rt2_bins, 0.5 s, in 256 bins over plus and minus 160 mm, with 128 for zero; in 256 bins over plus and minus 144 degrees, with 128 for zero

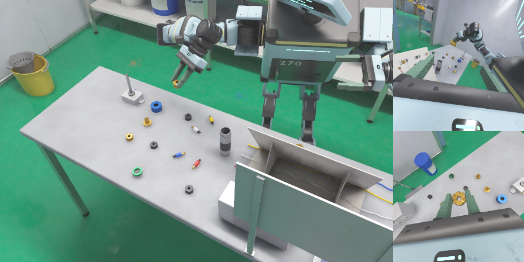R 439 -476 302, 48 -52 -70, -73 -68 0, 31. L 431 70 381, -1 -100 -7, -99 0 14, 110. Camera 1354 -200 1073, -66 -16 -74, -17 98 -6

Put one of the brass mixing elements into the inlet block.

0 75 47 110 128 128 115 206 128 128 128 128 128 128 0
